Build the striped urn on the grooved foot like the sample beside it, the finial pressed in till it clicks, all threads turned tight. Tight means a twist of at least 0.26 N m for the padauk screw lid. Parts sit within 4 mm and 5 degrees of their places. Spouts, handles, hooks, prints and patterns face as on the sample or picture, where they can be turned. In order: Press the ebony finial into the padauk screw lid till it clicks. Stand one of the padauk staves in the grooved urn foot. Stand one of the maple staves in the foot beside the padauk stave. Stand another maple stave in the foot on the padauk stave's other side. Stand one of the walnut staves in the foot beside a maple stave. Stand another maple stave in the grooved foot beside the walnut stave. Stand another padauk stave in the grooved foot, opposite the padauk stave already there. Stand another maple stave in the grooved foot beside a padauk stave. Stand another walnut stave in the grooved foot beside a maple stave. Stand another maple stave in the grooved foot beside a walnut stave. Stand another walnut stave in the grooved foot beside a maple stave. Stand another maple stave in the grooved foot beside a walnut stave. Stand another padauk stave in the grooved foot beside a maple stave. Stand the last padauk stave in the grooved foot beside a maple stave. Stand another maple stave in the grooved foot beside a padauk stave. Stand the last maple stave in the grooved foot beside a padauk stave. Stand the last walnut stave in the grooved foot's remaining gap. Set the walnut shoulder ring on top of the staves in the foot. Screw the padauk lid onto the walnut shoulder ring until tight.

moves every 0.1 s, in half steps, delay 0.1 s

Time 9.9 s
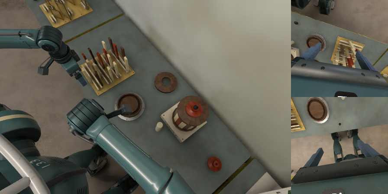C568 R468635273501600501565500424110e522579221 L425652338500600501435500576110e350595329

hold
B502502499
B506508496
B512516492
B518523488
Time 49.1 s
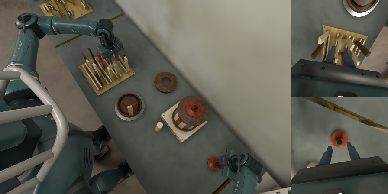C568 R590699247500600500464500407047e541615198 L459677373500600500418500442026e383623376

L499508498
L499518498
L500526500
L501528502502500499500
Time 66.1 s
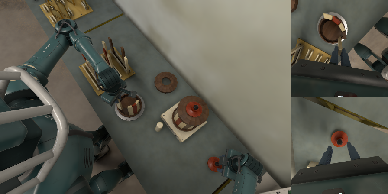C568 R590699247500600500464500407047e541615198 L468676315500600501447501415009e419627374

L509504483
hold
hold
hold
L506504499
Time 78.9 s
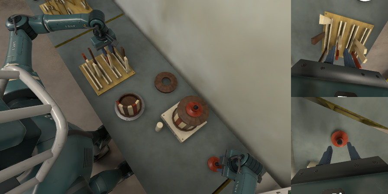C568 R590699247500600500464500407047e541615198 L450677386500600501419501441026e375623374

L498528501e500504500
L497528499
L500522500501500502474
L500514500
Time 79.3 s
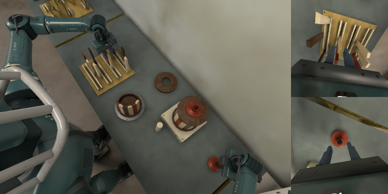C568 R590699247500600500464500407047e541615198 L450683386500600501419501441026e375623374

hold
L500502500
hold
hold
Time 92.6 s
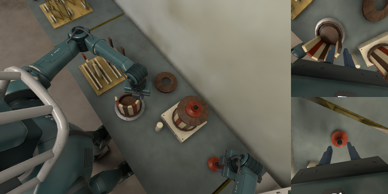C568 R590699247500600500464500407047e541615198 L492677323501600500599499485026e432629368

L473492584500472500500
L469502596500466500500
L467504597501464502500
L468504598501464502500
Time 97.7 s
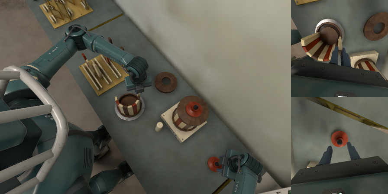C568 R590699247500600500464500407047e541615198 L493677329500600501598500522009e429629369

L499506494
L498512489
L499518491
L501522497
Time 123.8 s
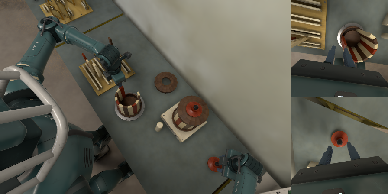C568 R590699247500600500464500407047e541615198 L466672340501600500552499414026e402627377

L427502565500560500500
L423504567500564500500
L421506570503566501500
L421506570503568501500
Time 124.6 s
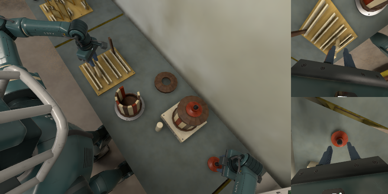C568 R590699247500600500464500407047e541615198 L432674370501600501460501409026e358619367

L427508565503562501500
L436510557502556499500e461490470
L453510542500544500500
L471510529500530500500
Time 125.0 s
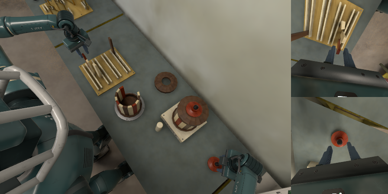C568 R590699247500600500464500407047e541615198 L417676384500600501425501434026e347614359

L485506514501514502500
hold
L500500500
hold
hold
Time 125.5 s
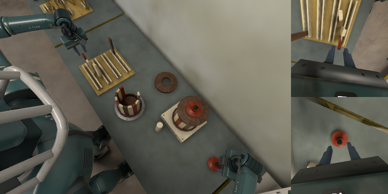C568 R590699247500600500464500407047e541615198 L414677386500600501419500442026e345614357

hold
L500508500
L500518500
L500528500
L500530500
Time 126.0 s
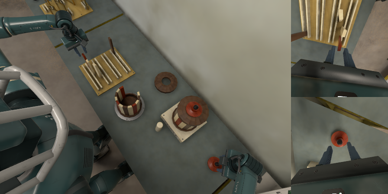C568 R590699247500600500464500407047e541615198 L415679386500600501419500442026e345614357

L500528500
L500522500500500500474
L500514500
hold
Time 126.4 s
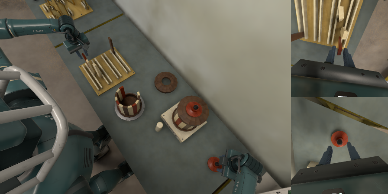C568 R590699247500600500464500407047e541615198 L414685386499600501419500442020e346614358

hold
L500500500
hold
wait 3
L500482500
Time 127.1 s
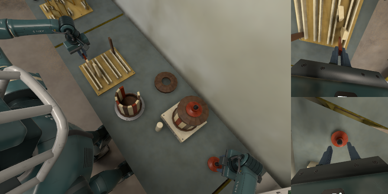C568 R590699247500600500464500407047e541615198 L414685386500600501419500442009e346614358

L503462501
L511452498
L527454495
L559470490
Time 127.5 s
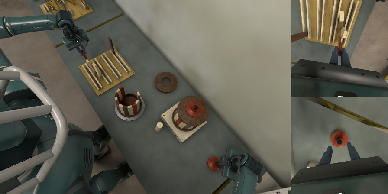C568 R590699247500600500464500407047e541615198 L416677386500600501419500441009e346614358

L585490482
L592500466
L590500451
L588500441
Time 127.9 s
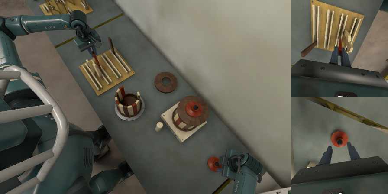C568 R590699247500600500464500407047e541615198 L434675380500600501419500441009e357618367

L584500438500502500500e581518534
L585500435e586512530
L586500437
L584502438
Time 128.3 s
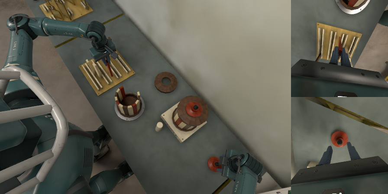C568 R590699247500600500464500407047e541615198 L453675366500600501419501442009e376623374

L584500438
L583500436
L583500436
L581502437
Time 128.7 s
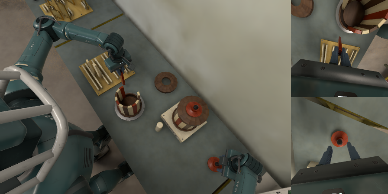C568 R590699247500600500464500407047e541615198 L472675352500600501419501442009e398626377

L575502439
L557504447
L538506454
L525506460
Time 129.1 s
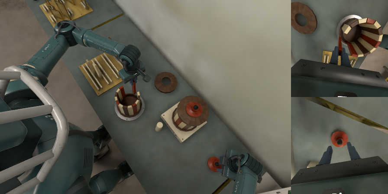C568 R590699247500600500464500407047e541615198 L487676339500600501419501442009e418629374

L516506467
L509504483
hold
L500500500
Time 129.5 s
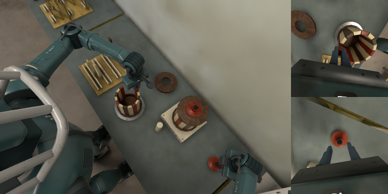C568 R590699247500600500464500407047e541615198 L490677334500600501419501442009e424630371

hold
L499500498
L501504495e504492500
L504508491e504496500
L505512492499500498500
L501516495
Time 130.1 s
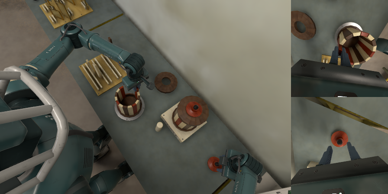C568 R590699247500600500464500407047e541615198 L490677333501600501419501442009e425629371

L501516497
L500516500
L500516500
L500516500
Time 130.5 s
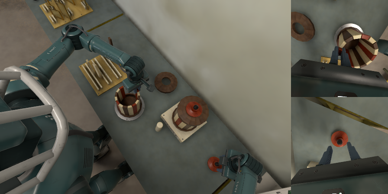C568 R590699247500600500464500407047e541615198 L490681332501600501419501442009e425631371

hold
hold
hold
hold
L500502500500500500517
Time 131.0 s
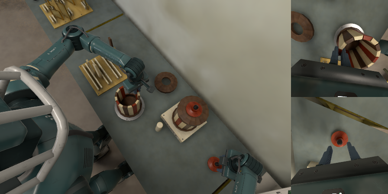C568 R590699247500600500464500407047e541615198 L490683332501600501419501442009e425632371

hold
L500500500
hold
L500488500
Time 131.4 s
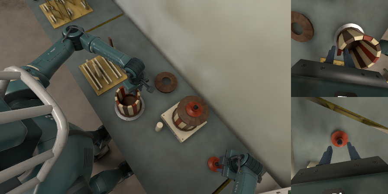C568 R590699247500600500464500407047e541615198 L490683332501600501419501442026e425632371

L500470500
L491460508500498500500
L472462519500496500500
L448472533500492500500
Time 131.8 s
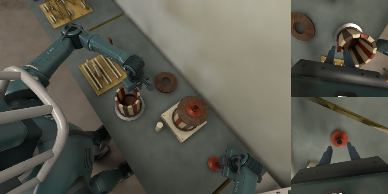C568 R590699247500600500464500407047e541615198 L489678333501600501419501441026e424629372

L424488548501488502500
L409500559501486502500
L406502561498486501500
L408502560498486501500
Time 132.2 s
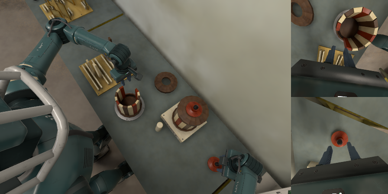C568 R590699247500600500464500407047e541615198 L474674343501600501424502435026e407627376

L409502559500486500500
L406502561501486502500
L408500560501486502500
L412502559500486500500
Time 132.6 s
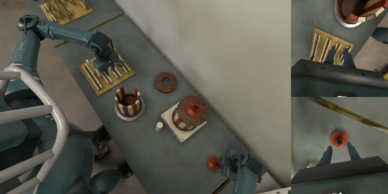C568 R590699247500600500464500407047e541615198 L454675356501600501431501427026e380624375

L417504556500488500500
L430508546501490502500
L449510532501492502500
L470510520500494500500
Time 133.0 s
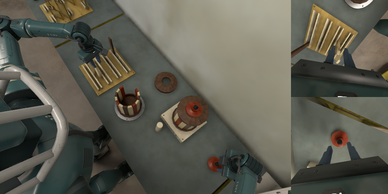C568 R590699247500600500464500407047e541615198 L436675368500600501438501421026e360619368

hold
hold
L500500500
hold
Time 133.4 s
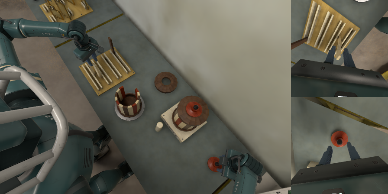C568 R590699247500600500464500407047e541615198 L432677371500600501440501420026e356618366

L500504500
L500514500
L500524500499500503500
L500528500
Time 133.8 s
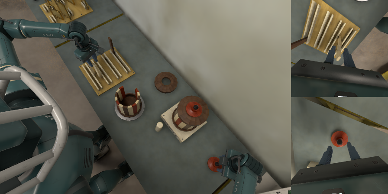C568 R590699247500600500464500407047e541615198 L432679371500600501440501420026e356618366

L500528500
L500524500
L500518500500500500474
hold
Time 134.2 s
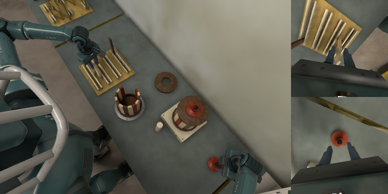C568 R590699247500600500464500407047e541615198 L432684371499600501440500420026e357619366

L500502500
L500500500
hold
hold
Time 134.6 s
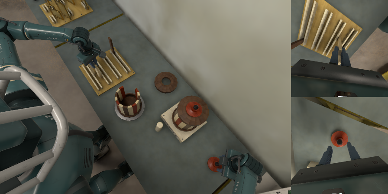C568 R590699247500600500464500407047e541615198 L432685371499600501440500420009e357619366

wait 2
L500480500
L502460499
L514450492
L528456481
